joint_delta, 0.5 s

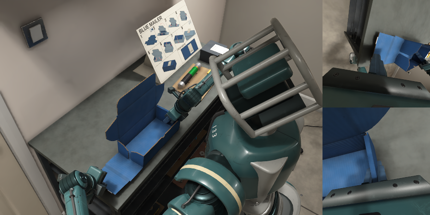R joints 84 48 -105 129 44 -71 91, 424 -144 23, 49 8 -87, 2 -100 -8, 9. L joints 77 81 -86 113 109 -61 31, 400 279 67, 11 -51 -85, 8 -85 52, 0. Torso joints 287. Base. Camera -71 588 979, 42 -57 -70, -80 -59 1

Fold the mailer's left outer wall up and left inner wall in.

R500501500500500501500491 L421500478429593591347502 B500500500
